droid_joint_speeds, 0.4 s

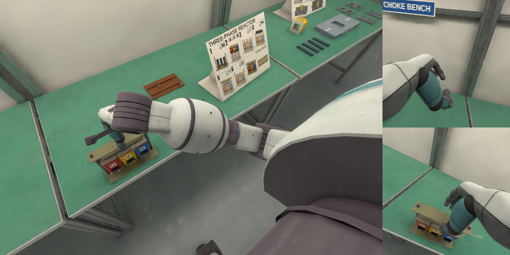R joints 37 29 -43 132 14 -93 59, 535 -19 957, 3 19 -98, 100 -1 3, 56, tips 21 20 153, 30 97 155, 5 96 155. L joints 99 83 -98 103 36 -14 99, 758 480 1144, 52 -52 -67, -84 -44 -32, 18, tips 24 -31 134, 25 -86 135, 8 -54 93. Torso joints 536. Base. Camera 127 -41 1501, 45 -32 -83, -58 -82 0

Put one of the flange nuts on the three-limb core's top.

[0.07, -0.03, 0.04, 0.05, 0.06, -0.13, -0.01, 0.53, 0.000, 0.000, 0.000, 0.000, 0.000, 0.000, 0.000, 0.000, 0.000, 0.00, 0.00, 0.00, 0.00, 0.00, 0.00, 0.00, 0.84, 0.000, 0.000, 0.000, 0.000, 0.000, 0.000, 0.000, 0.000, 0.000, 0.000, 0.000, 0.000, 0.000]
